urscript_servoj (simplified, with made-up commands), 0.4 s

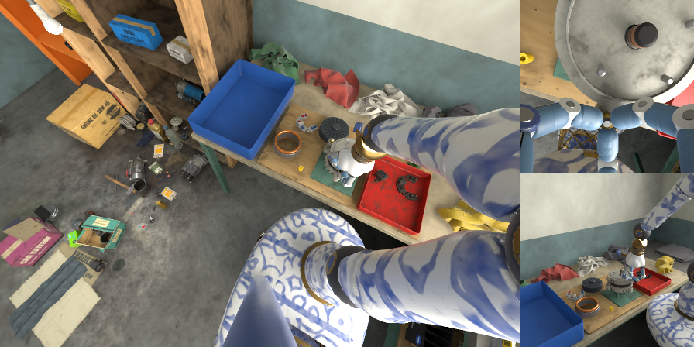R joints -2 -3 15 142 -4 32 120, 349 73 139, 16 0 -99, -17 -98 -3, 10, tips 0 -13 133, 11 6 134, -11 7 134. Torso joints 510. Base. Camera -8 179 711, 35 19 -91, 48 -88 0
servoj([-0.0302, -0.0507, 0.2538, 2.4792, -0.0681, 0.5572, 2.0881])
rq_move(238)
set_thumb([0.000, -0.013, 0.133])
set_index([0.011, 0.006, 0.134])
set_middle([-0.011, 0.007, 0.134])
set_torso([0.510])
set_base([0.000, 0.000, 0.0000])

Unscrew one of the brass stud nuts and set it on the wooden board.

servoj([-0.0338, -0.0448, 0.2489, 2.4769, -0.0646, 0.5581, 2.0219])
rq_move(255)
set_thumb([0.000, -0.010, 0.131])
set_index([0.005, 0.004, 0.130])
set_middle([-0.006, 0.003, 0.130])
